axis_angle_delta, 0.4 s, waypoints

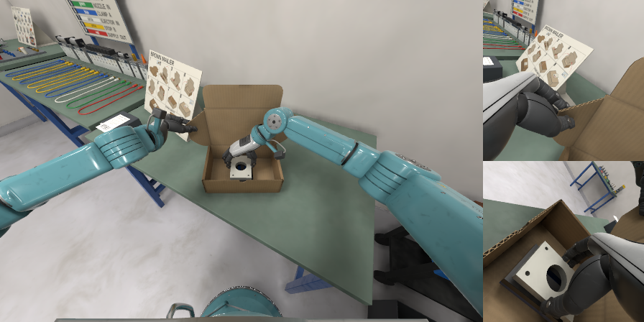R 550 3 847, 9 0 -100, 0 100 0, 69, tips 15 5 125, 21 88 125, 4 89 126. L 586 156 988, 50 -69 -53, -80 -59 1, 0, tips 14 -40 124, 21 -51 125, 1 -53 125. Base. Head 0 49. Camera 170 1 1301, 66 0 -75, 0 -100 0

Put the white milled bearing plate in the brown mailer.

right position: -0.1 -0.1 -1.4; rotation: -0.46 0.87 0.16 0.3; gripper: 5.4; thumb: 0.2 3.7 -0.6; index: 0.0 -2.5 -0.3; middle: 0.0 -1.3 -0.1
left position: -0.1 -0.4 0.1; rotation: -0.14 0.14 -0.98 0.7; gripper: 0.0; thumb: 0.6 -3.6 -2.0; index: -0.2 2.4 -1.3; middle: 0.4 1.3 -0.8
base: 0.0 0.0 0.0
